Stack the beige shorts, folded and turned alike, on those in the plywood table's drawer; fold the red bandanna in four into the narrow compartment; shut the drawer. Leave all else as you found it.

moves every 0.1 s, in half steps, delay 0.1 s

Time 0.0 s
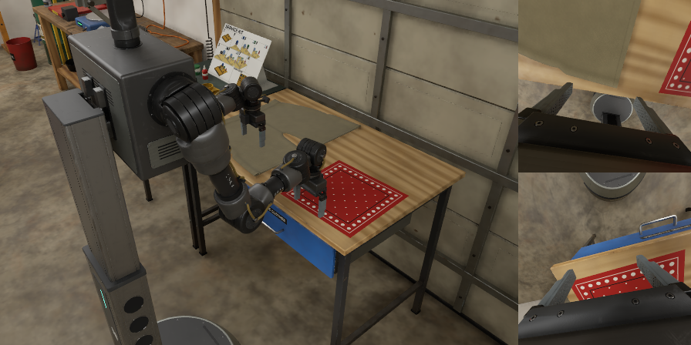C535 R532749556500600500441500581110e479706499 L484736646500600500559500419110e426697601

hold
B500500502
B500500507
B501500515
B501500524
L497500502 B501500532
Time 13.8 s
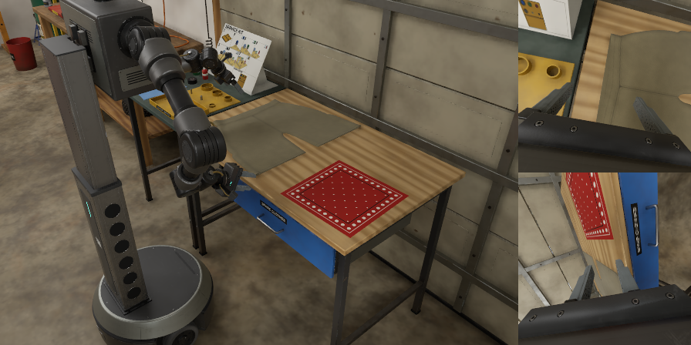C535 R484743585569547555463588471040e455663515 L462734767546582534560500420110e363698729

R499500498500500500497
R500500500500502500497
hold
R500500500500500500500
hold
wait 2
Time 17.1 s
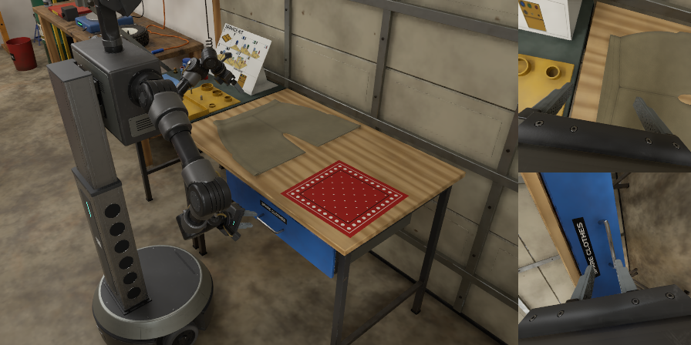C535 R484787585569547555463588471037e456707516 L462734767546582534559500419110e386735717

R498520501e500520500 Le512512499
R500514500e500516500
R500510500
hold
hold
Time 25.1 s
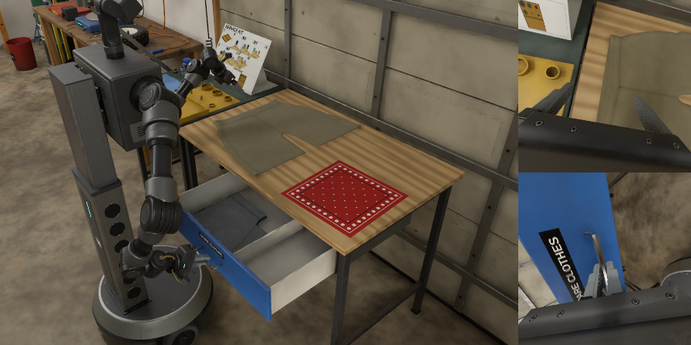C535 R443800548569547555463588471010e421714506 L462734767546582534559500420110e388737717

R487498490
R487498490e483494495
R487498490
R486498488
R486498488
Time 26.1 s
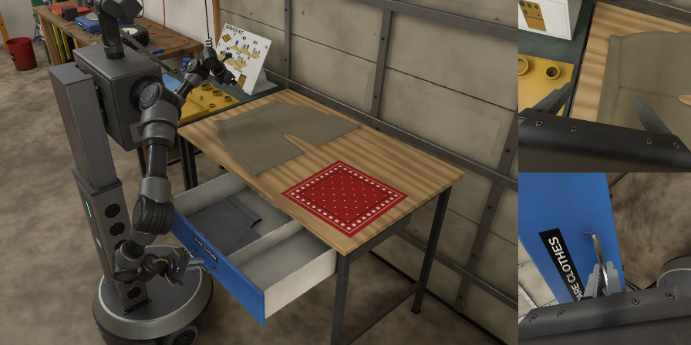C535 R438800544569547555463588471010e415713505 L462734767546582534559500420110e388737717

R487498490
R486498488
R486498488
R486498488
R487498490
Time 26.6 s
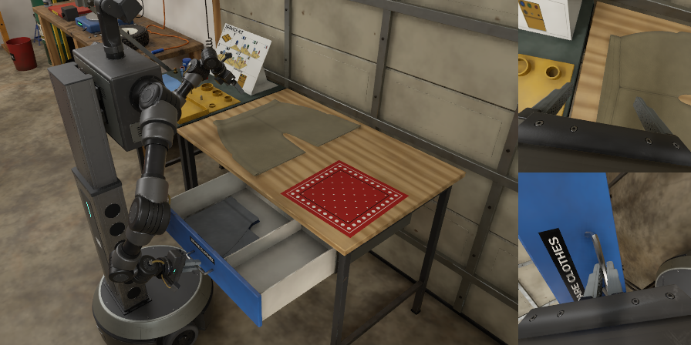C535 R435800542569547555463588471010e412713505 L462734767546582534559500420110e388737717

R487498490e481492495
R487498490e481492495
R486498488e482492496
R486498488e483496498
R486498488e484494500
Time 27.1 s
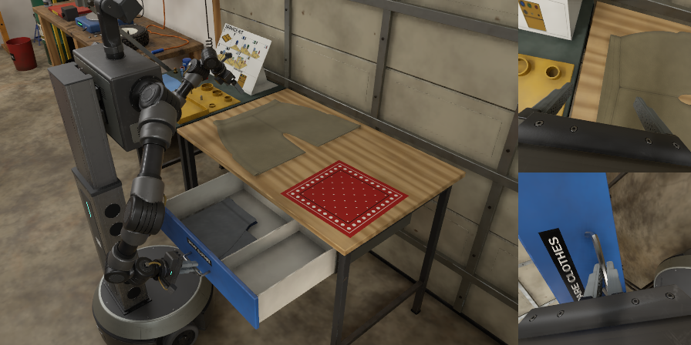C535 R433800540569547555463588471010e408712505 L462734767546582534559500420110e388737717

R487498490e484496500
R486498488e484496500
R486498488e483496498
R486498488e483496498
R487498490e484494500
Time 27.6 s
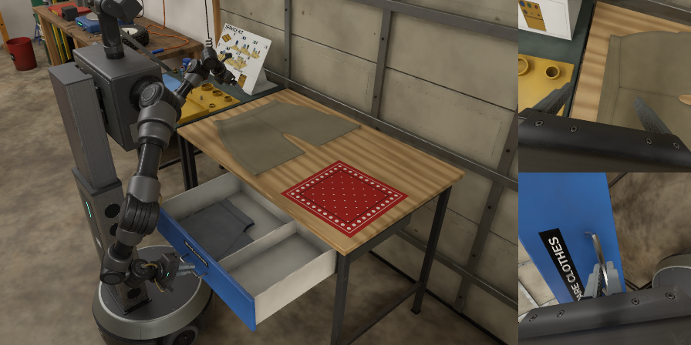C535 R430800538569547555463588471010e405711505 L462734767546582534559500420110e388737717

R487498490e484496500
R486498488e484496500
R486498488e483496498
R486498488e484494500
R487498490e484494500
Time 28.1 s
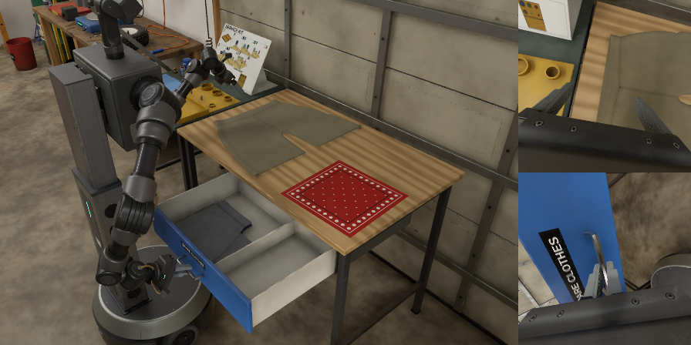C535 R428800536569547555463588471010e402711505 L462734767546582534559500420110e388738717

R486498488e483496501
R486498488e483496501
R486498488e483496501
R487498490e483496501
R487498490e483496501
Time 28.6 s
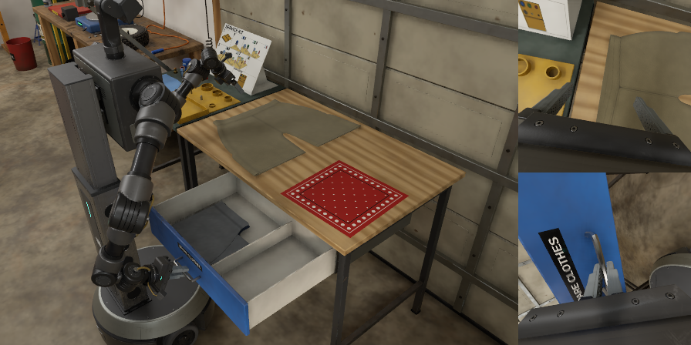C535 R425800534569547555463588471010e398710505 L462734767546582534559500420110e388737717

R487498490e483496501
R486498488e484496502
R486498488e481496502
R482498486
R499500498500500500500
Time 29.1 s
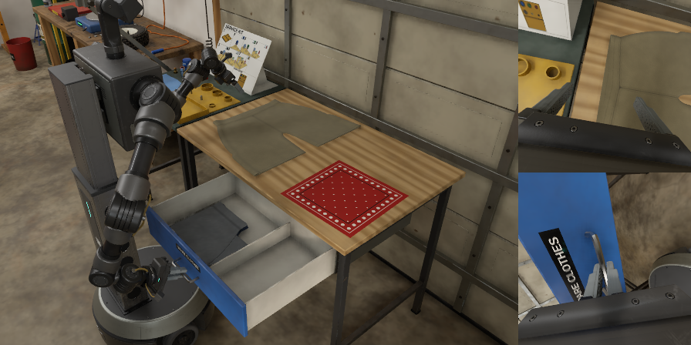C535 R425800533569546555464589471010e395710506 L462735767546582534559500420110e388737717

hold
hold
R499498498
hold
hold
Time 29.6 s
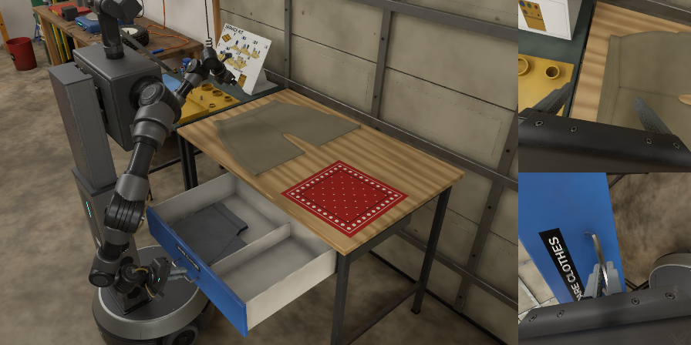C535 R425800533569546555464589471010e396710505 L462734767546582534559500419110e388738717

R499498498500500500526 L497498500
R499498498498500501500
hold
hold
hold
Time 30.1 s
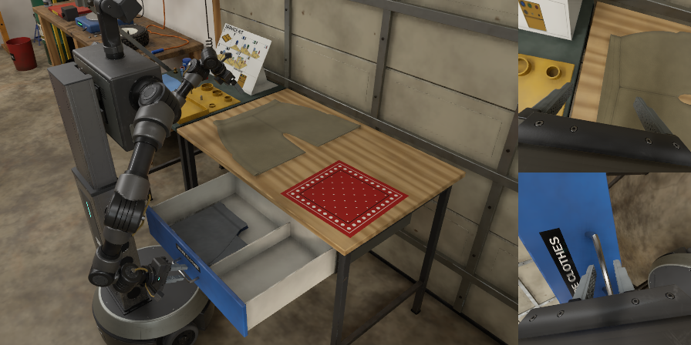C535 R424800533569547555463588470036e396709505 L462734767546582534559500420110e388738717

hold
hold
R493496495
R483490488e476490499
R470482478e460478498
R462472471e452466494 L500498500
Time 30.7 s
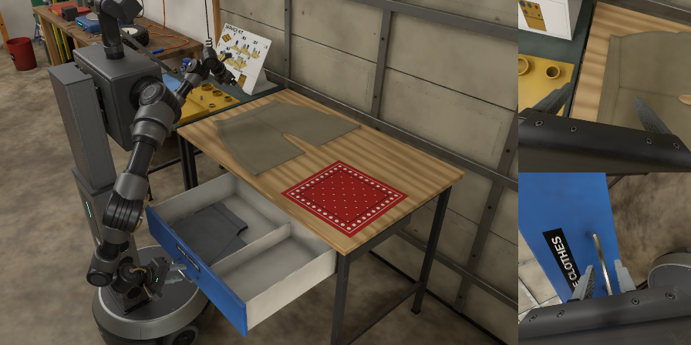C535 R422798531569547555463588471036e393707505 L462734767546582534559500420110e388737717

R469466476495500507500e493452478
R482462486487500516500e562444462
R493462495481500525500e613442457
R498464497478502527500e626450467
R496464495478502527500e614450477
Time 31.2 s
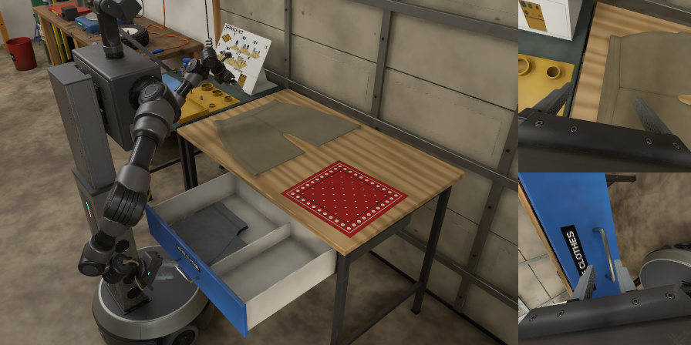C535 R418790528562562549452579462036e406695497 L462734767546582534559500420110e388737717

R495462497478500527500e606456486
R495462497480498526500e595456491
R498466497482498522500e583466498 L500500500
R499476498486500518500e560476501
R499482498490500513500e542482502
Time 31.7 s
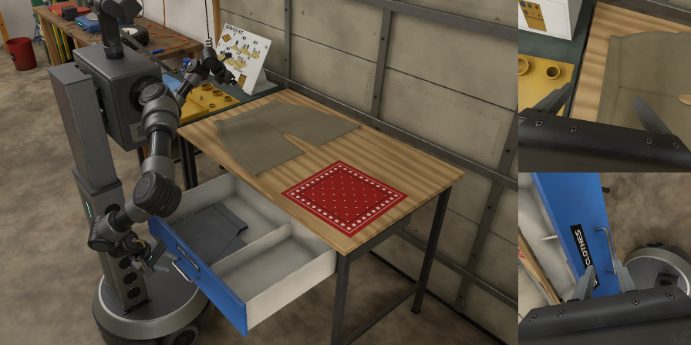C535 R417782527548580537438561450036e427686495 L462734767546582534559500420110e388737717

R497490500493500508500e524490501
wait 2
L500500500
hold
R500498500
R500494500
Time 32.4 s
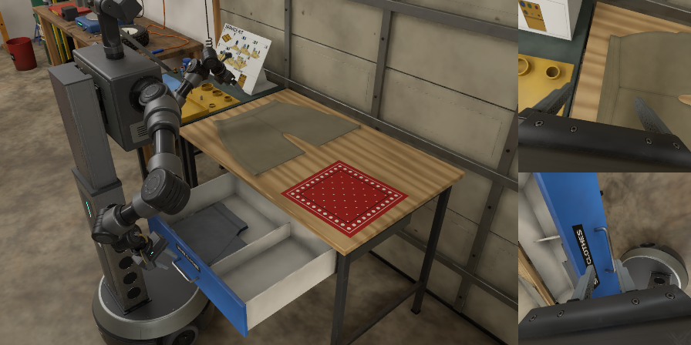C535 R416780527545582535436557449036e430685496 L462734767546582534559500420110e388737717

R500488500e501488502 L500502500e491494502
R500482500e500482500 Le487488503
R500476500e500474500 Le480484503
R498472501e500470500 L498502501e478482505
R498464501e500464500 Le477478506
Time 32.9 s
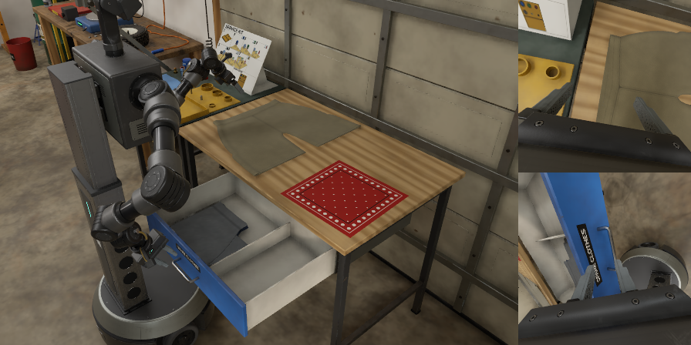C535 R416776527545582535436557449036e430680496 L462734767546582534559500420110e385735718

R498460501e500458500 Le472474507
R500456500e500454500 Le471470508
R500454500e500452500 Le469466512
R500452500e500452500 Le469466512
R500452500e500452500 Le470464514
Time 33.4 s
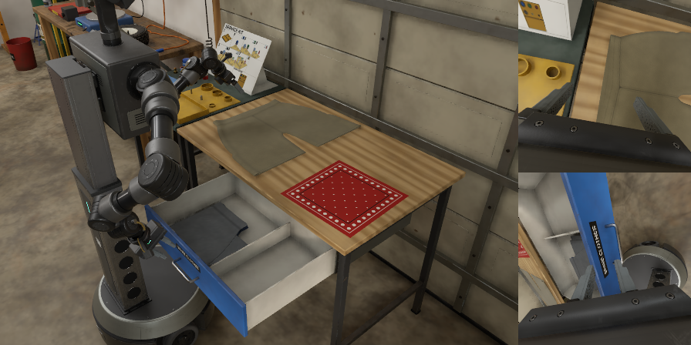C535 R416765527545582535436557449036e430670496 L462734767546582534559500420110e378728720

R500452500e500452500 Le470464514
R500456500e500454500 Le471464515
R500458500e500458500 Le473464514
R500462500e500462500 L500498500e477466513
R500466500e500468500 Le482472509
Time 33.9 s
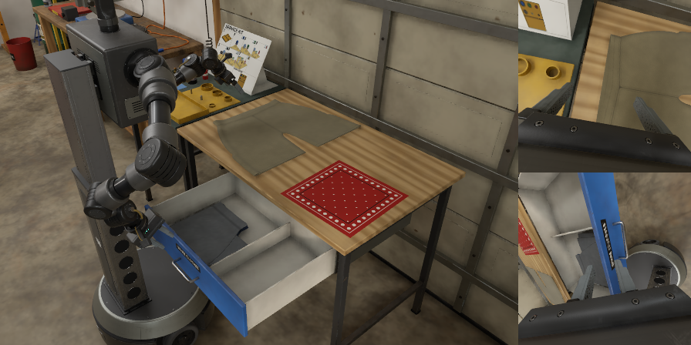C535 R416755527545582535436557449036e430659496 L462734767546582534559500420110e371719724

R500474500e500474500 Le486476508
R500480500e500480500
R500486500 L500498500
hold
hold
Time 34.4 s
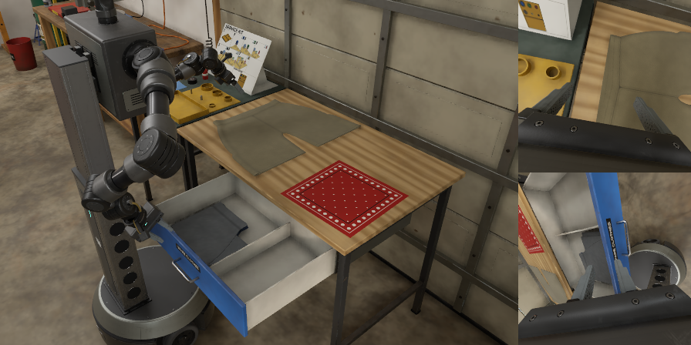C535 R416750527545582535436557449036e430655496 L462734767546582534559500420110e369715725

hold
hold
hold
L496498498 B501500500
L495500497 B503500501
L492500493 B505500501
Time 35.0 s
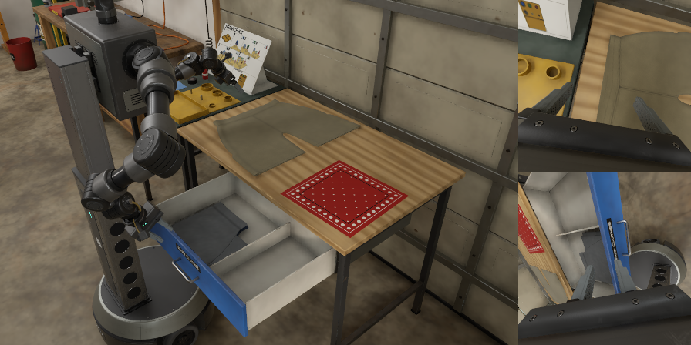C535 R417750527545582535436557449036e431655496 L462734767546582534559500420110e369716725

L492500493 B506500500
L488500491 B507500500
L486500488 B509500500
L482500486 B510500501
L482500486 B511500500
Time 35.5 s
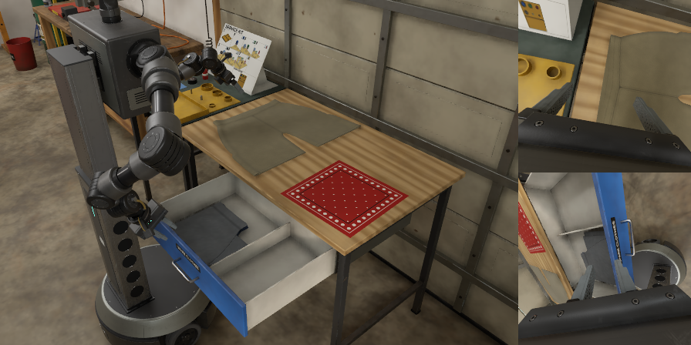C535 R420750530545582535436557449036e434655499 L462734767546582534560500420110e370718725

L480502485 B512500501
L478500482 B513500500
L477500480 B514500501
L475500479 B515500501
L473502478 B516500501
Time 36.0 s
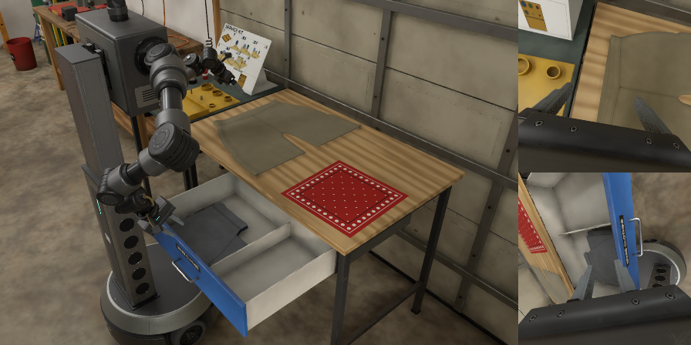C535 R426750534545582535436557449036e440655503 L461734767546582534560500420110e372721725

R501500502 L471500479 B516500501
L470500478 B517500501
L471500477 B517500501
L473500475 B518500500
L472500474 B518500500
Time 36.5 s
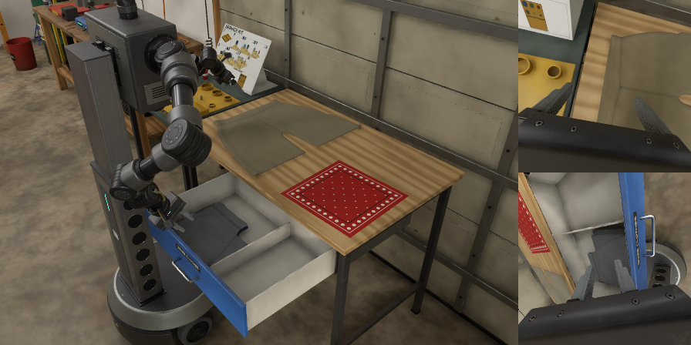C535 R433750540545582535436557448036e447655509 L461734767546582534560500420110e373724724

L471500477 B518500501
L469502476 B517500501
L469500476 B517500501
L469500476 B517500501
L473500478 B516500501
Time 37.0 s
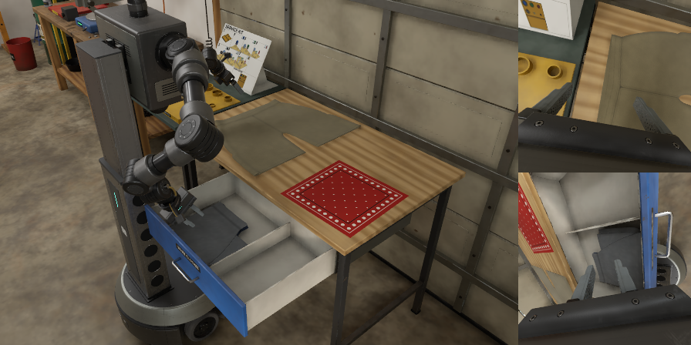C535 R441750546545582535436557448036e455655514 L461734767546582534560500420110e375726724

L475500481 B515500501
L475500479500502500500 B515500501
R497500500 L475500479 B515500500
L480502480 B513500500
L482500484 B512500500
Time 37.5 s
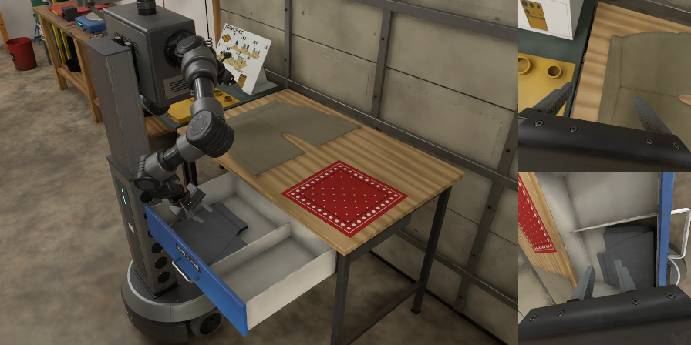C535 R447750550545582535436557448036e461655519 L461734767546582534560500420110e376728723

L480500485 B511500501
L480500488 B510500501
L484500490 B508500501
L489500489 B507500500
L491498489 B506500500
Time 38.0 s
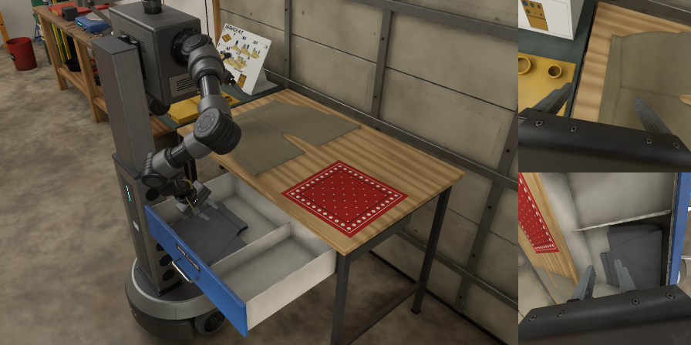C535 R451750554545582535436557448036e465655522 L461734767546582534560500420110e376729723

L492498493 B504500500
B503500500
hold
hold
hold
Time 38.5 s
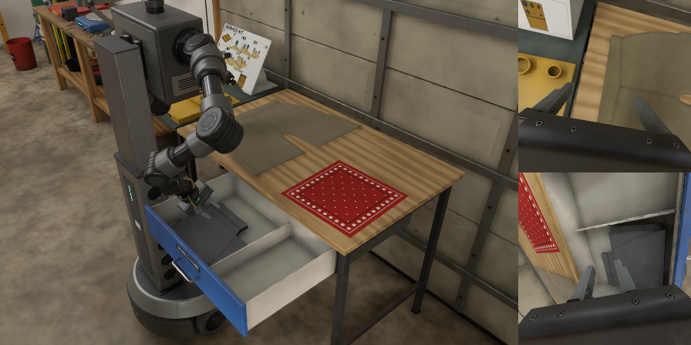C535 R452750554545582535436557448036e466655523 L461734767546582534560500420110e376729724

hold
R500492500e500492500 L500492500e500492500
R500478500e500478500 L500478500e500478500
R500460500e500460500 L500458500e503462498
R500446500e503450500 L500446500e508454494
R500440500e504446499 L498440501e509452493
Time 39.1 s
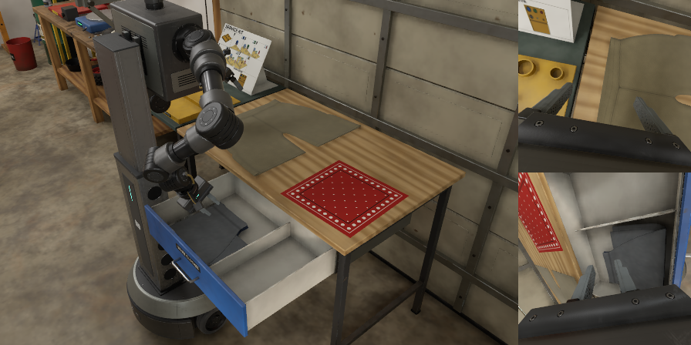C535 R452744554545582535436557448036e466649523 L461727767546582534560500420110e377723723

R500448500e503450500 L498448501e505454496
R500454500e500454500 L500454500e500454500
R498462501e497458500 L500462500e494454505
R498472501e496468501 L500474500e486460511
hold
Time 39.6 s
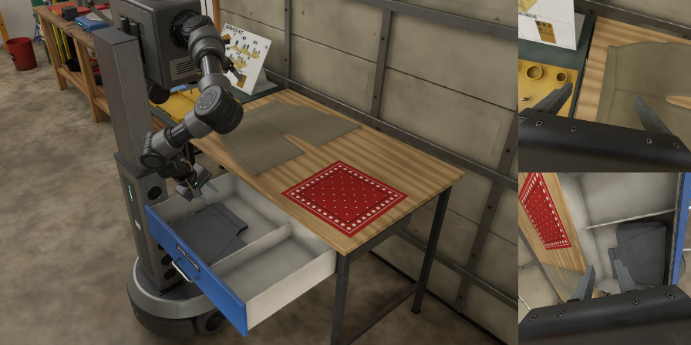C535 R452733554545582535436557448036e466638523 L461717767546582534560500420110e377712723

hold
L500500500
hold
hold
R504502512498500501500 L498506497502506503500
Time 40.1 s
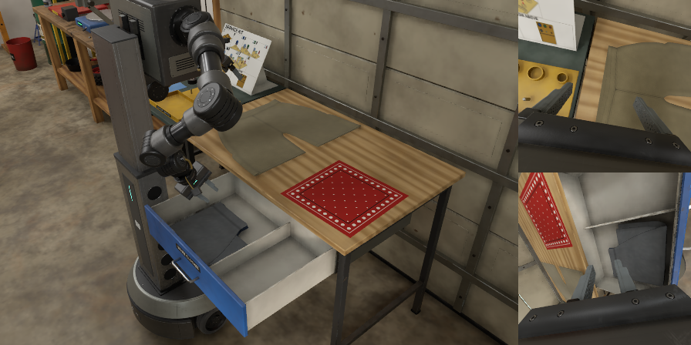C535 R452733554545582535436557448036e466638523 L461717767546582534560500420110e376711724

R509504528497500505500 L494516492503514508493
R518510549493500508500 L490530487504522512500
R525512561492500509500 L488536484504528515490
R527514570491502512500 L488540481506532518500
R527514570491500512500 L485538481506532518495
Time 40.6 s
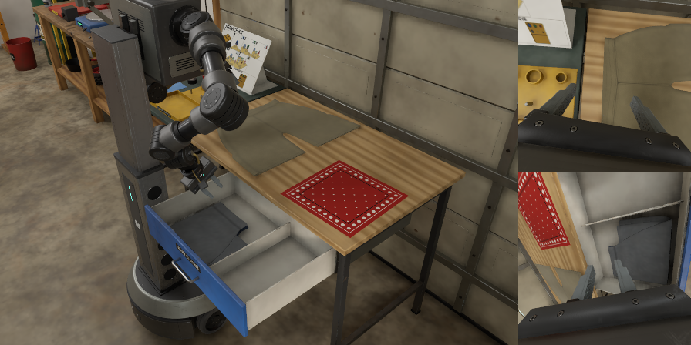C535 R457736567539587530432549445036e472639525 L459724763543586528541509409093e375712717

R524516570491500512500 L485538481508532519500
R524516570491500512500 L484538482506532518495
R524516570491500512500 L484536482506532518500
R526516571491500512500 L485536481506532518495
R526516571491500512500 L485534481506534518500
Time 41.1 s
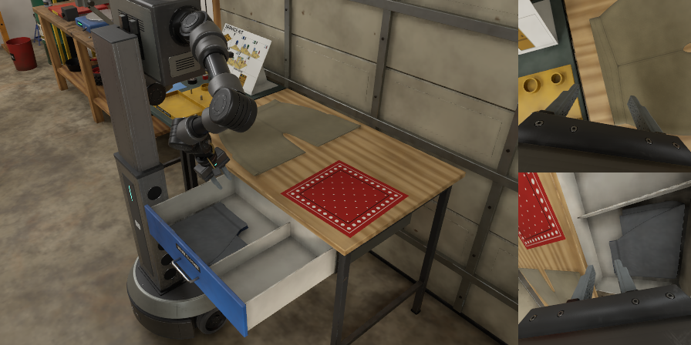C535 R463740584530592523428538442036e476644527 L455733759537590523514519403083e374712713

R524516570491502512500 L485534481506534518495
R524516570490500513500 L484534480506532518500
R523518568491500512500 L484532482508532517495
R524518570491500512500 L484532482506532518500
R523518571491502512503 L484532482506532518495
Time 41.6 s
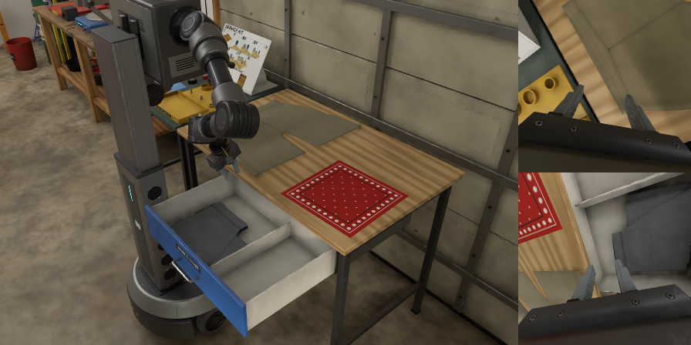C535 R468744600521596516425527440036e478654532 L451741755529594519484524404068e372712712

R524516573491500512500 L484528480504532518500
R522514570493500511506 L485526481504532518496
R516510553495500509500 L490520485500526513500
R512504534497500505500 L494512492501518507500
R504502525498500504500 L495508494499512506500
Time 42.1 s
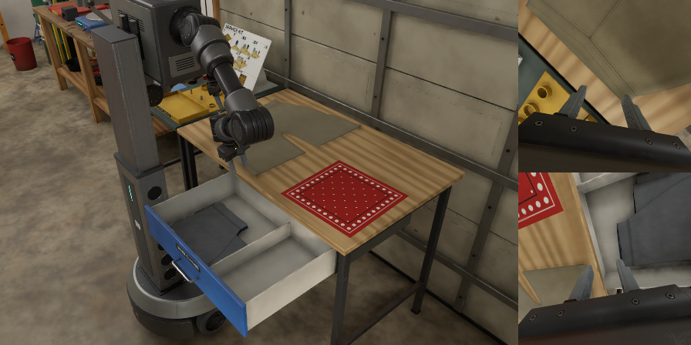C535 R473747613516598511423519439042e491662542 L449746751523596515463523410064e373712710

R499504521498500504500e572494543 L494506492499510506500
R497504522499500506500e587490559 L492504493498508504500
R500504520498500507500e594490574 L496504495498510504500
R499506521498500507503e592498591 L498506497498510504496
R504506518497500505500e594504617 L496508495498512507500
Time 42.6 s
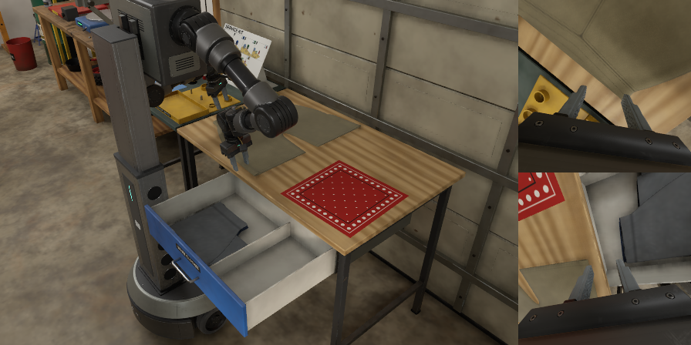C535 R474747619513599511423517439042e509661557 L447747750520597513454521413064e374711707

R508506517494500505500e591512629 L494506492498512507500
R511506514e580506633 L494506492499512506500
R511510517494500505500e560504621 L494506492499512506500
R510512520494500505500e548502613 L492508493498514507496
R513516536492500509500e540500619 L490510487497520510500e505500491
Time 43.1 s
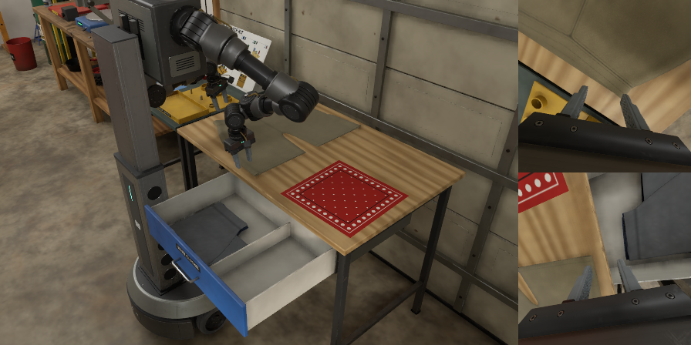C535 R476748624510599508422513438045e525663584 L446748748516598509445517418056e377711705

R518522552490500510505e536498620 L486516483497528512496e499502496
R521528562490500513500 L482522481497532515500e496502498
R518532562488500514500 L481528482495532517500
R514540550490500510500 L480534478495528517500
R510544535495500507500 L480538478494522515500
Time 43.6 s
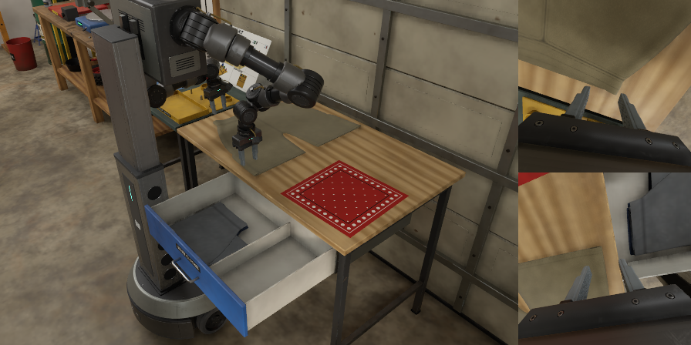C535 R481755638501600501422502438050e530663605 L442754744506600504425507434052e377711704

R506540518 L482536481494512512500
R503530510 L487532487495504509500
R501518504 L494520492
L498510497498500501500
hold
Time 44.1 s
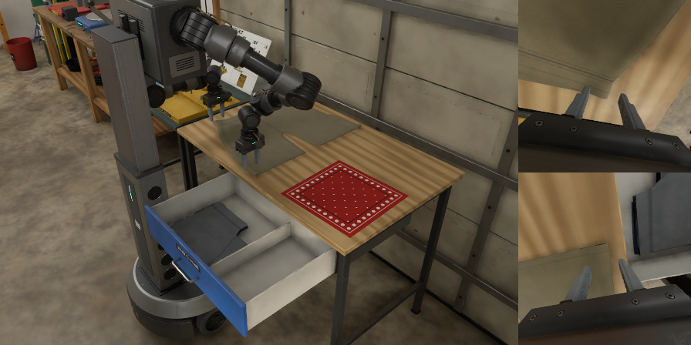C535 R482762640500600500422500438050e529666605 L440761741500600500422500438052e375711705

hold
hold
R500510500 L503510500
R501520502 L501522502
R501526502498502501500 L502532503
R501524502 L502530503
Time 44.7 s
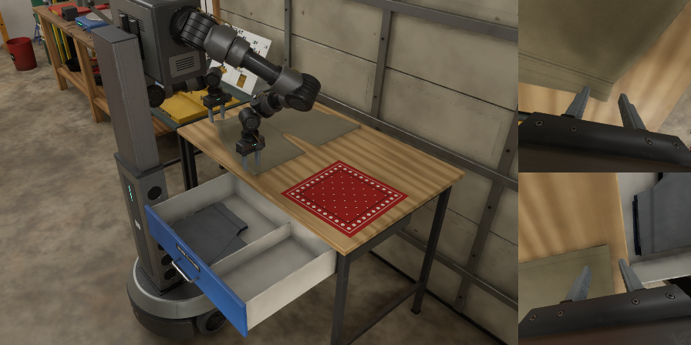C535 R482765640500600500422500438050e528667605 L440764741500600500422500438052e374711708

R501516502 L502520503
hold
hold
hold
R500502500 L499502498
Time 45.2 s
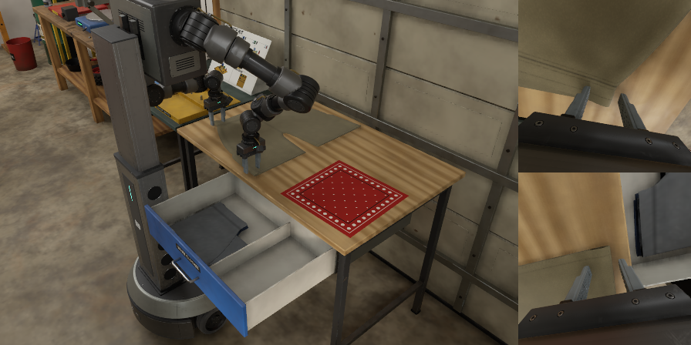C535 R482767640500600500421500438050e527668605 L440767741500600500422500438052e373712711

R500504500 L500504500
R500504500 L500506500
R498504501 L500506500
R500504500
R500506500 L498506501
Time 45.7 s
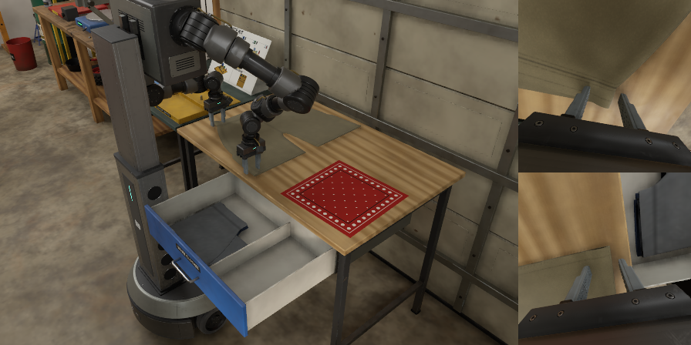C535 R482768641500600500421500438050e527668605 L440768741500600500422500438052e373712711

L500506500
R499504498 L500506500
R500504500500500500495 L500504500500500500493
R500506500
hold
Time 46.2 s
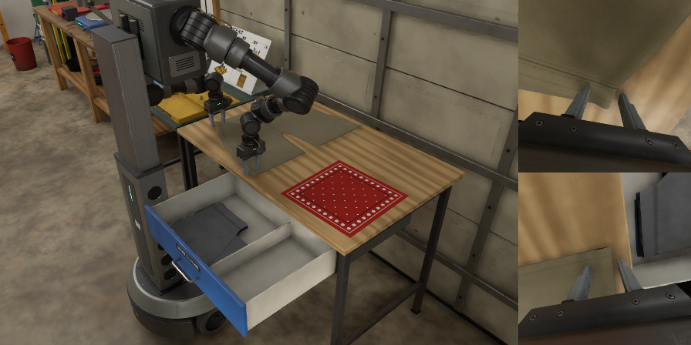C535 R482769641500600500421500438045e527669604 L440768741500600500422500438045e372712713

R500504500 L500504500
R500504500498500501495 L500504500500502500495
R501504502 L501504502
hold
L500506500498500501500
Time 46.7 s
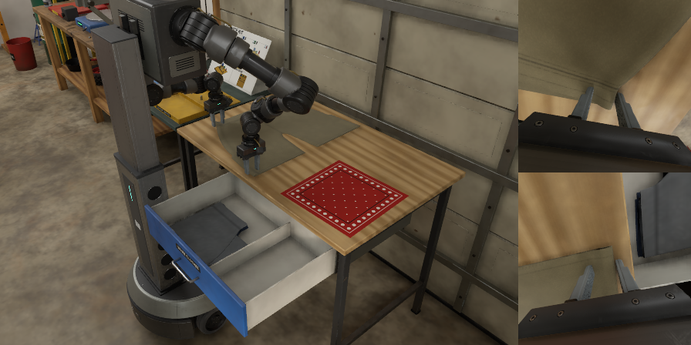C535 R482769641500600500421500438040e527669605 L441769742501600501421501438040e372712713

R500504500500500500495 L500506500498500501495
R501504502
L500504500
hold
R500502500498500501495 L500506500498500501495
R503504500
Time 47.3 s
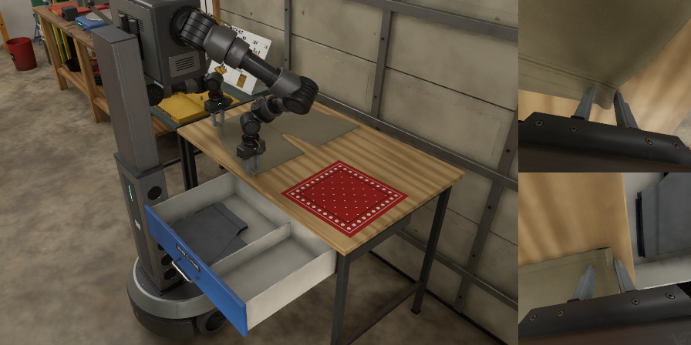C535 R483769641501600500421501438031e527669605 L441769742501600500421501438030e373712713

hold
hold
R500504500498500501494 L500506500500500503494
R503504500
hold
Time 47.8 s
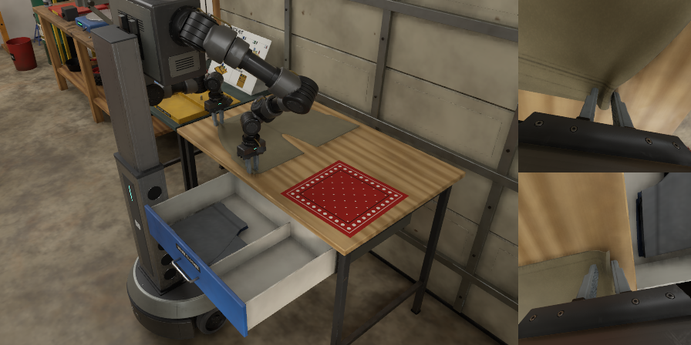C535 R483769641500600500421500438025e527669605 L441769742500600500421501438024e373712713

hold
R500504500500500500495 L500506500498500501495
R503504500
hold
L498506501500500500500
